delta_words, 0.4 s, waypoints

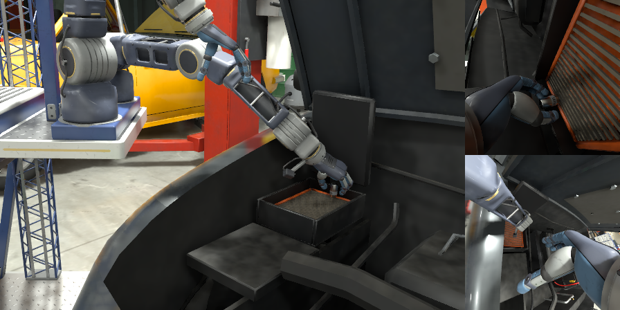R -17 140 1038, 0 100 0, 100 0 4, 81, tips 13 -10 103, 18 89 104, 3 90 105, -11 90 102. L 285 448 1176, 20 82 54, -91 -5 40, 35, tips 12 -16 105, 20 -63 105, 5 -64 105, -9 -34 55. Camera 1182, 1 29 96, 100 -3 0

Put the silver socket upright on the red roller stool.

R right 0 tipaway 0 L right 0 close 11t500494500i500505500m500506500r500500500
